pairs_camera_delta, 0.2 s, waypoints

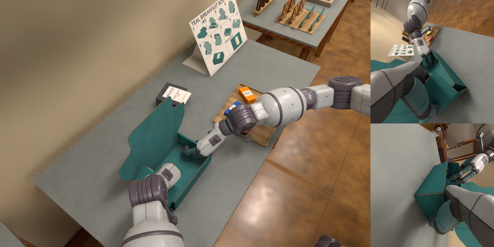R 30 100 1087, -55 14 82, -60 61 -51, 4, tips 22 51 150, 29 74 154, 5 76 155. L -88 215 905, -35 43 83, -56 61 -55, 55, tips 19 -21 153, 30 -94 155, 6 -98 154. Base. Camera 942, 1 -62 -79

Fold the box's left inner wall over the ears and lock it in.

R: position x=+0 y=+5 z=+9 rotation rx=+0.2 ry=+0.6 rz=-0.4 grip=-4 thumb thumb_x=+3 thumb_y=+21 thumb_z=-9 index index_x=+0 index_y=-18 index_z=-7 middle middle_x=+1 middle_y=-11 middle_z=-5 | L: position x=+15 y=-22 z=+14 rotation rx=+1.6 ry=+1.4 rz=-1.1 grip=+11 thumb thumb_x=+3 thumb_y=+8 thumb_z=+1 index index_x=+0 index_y=-8 index_z=+0 middle middle_x=+0 middle_y=-4 middle_z=+0 | base forward=+0 left=+0 turn_left=+0.0
